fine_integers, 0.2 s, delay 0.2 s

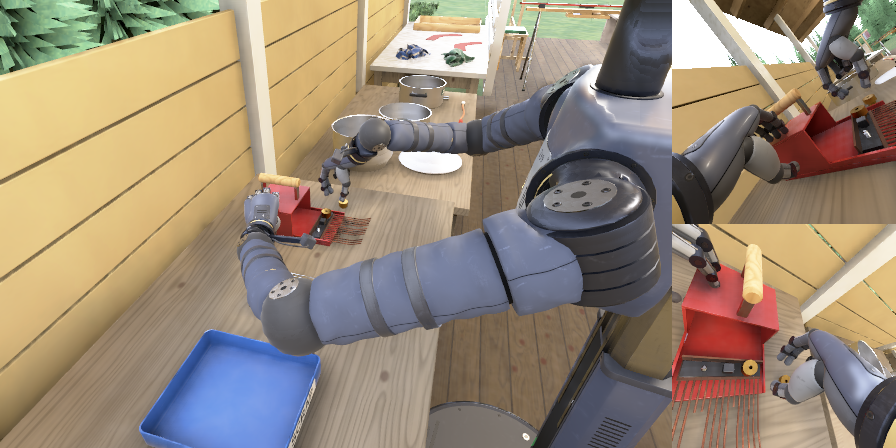R 557 -227 66, 2 -1 -100, 94 -33 3, 33, tips 15 23 124, 24 71 125, 7 71 125, -10 41 65, -21 39 59. L 650 -68 67, 35 -63 -69, -32 62 -72, 48, tips 15 -15 124, 21 -78 125, 4 -78 125, -12 -79 122, -28 -81 109. Base. Camera 157 630 628, 35 -74 -57, -91 -42 0
55744,-22678,6597,25451,18074,253,3293,1520,2281,12441,2370,7078,12537,658,7071,12492,-963,4113,6502,-2108,3877,5869,65012,-6764,6707,-6548,26369,-11166,4806,1508,-1512,12428,2094,-7810,12530,352,-7824,12485,-1241,-7856,12167,-2753,-8103,10935,0,0,0

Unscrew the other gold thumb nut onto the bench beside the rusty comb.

56359,-19195,6328,28559,12577,118,3321,1539,2350,12441,2365,7056,12535,672,7072,12493,-963,4013,6571,-2074,3883,5884,65008,-6555,5161,-6728,26654,-10782,3346,1522,-1457,12448,2098,-7645,12514,552,-5933,11987,-1247,-7925,12160,-2757,-8122,10933,-21,0,-1
